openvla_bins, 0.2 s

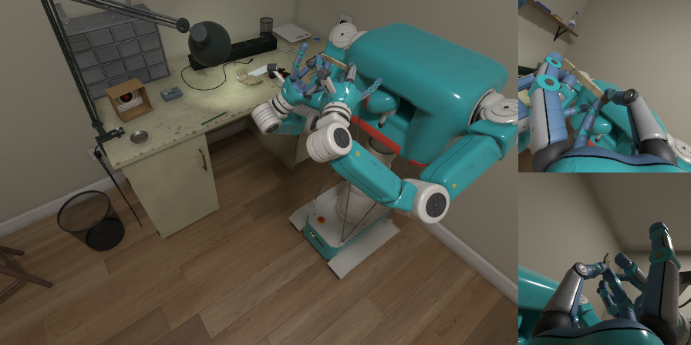R 160 -263 664, 65 -51 -56, 19 82 -53, 0, tips 0 -6 122, 79 0 121, 0 6 122, -78 0 121. L 210 -241 645, 32 -85 42, 16 -38 -91, 4, tips 0 8 123, 75 0 122, 0 -9 122, -76 0 122. Camera 1540, 1 -64 -77

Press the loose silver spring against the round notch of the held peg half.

128 127 127 132 134 141 0 128 128 128 128 128 128 128 128 128 128 128 128 128 128 128 128 128 128 0 128 128 128 128 128 128 128 128 128 128 128 128
